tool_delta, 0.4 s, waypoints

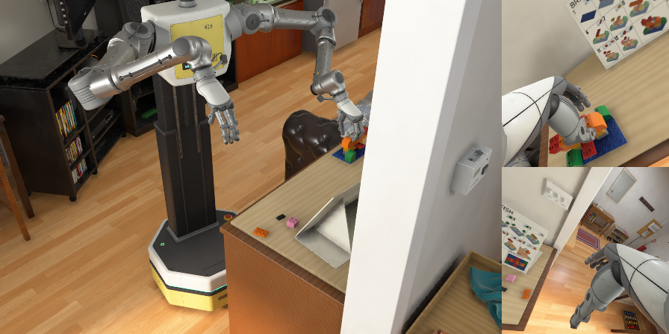R -92 731 1257, 0 100 0, 53 0 -85, 104, tips 9 -10 133, 25 112 135, 7 113 135, -11 113 131. L 386 1068 1768, 1 100 1, -72 1 69, 43, tips 14 -20 134, 26 -79 135, 7 -80 135, -11 -45 66. Base. Camera 1187, -1 57 82, 100 2 0

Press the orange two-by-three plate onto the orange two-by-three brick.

R500500500 L559496459500500498499t500499500i500500500m500500500r501502505 B500500500
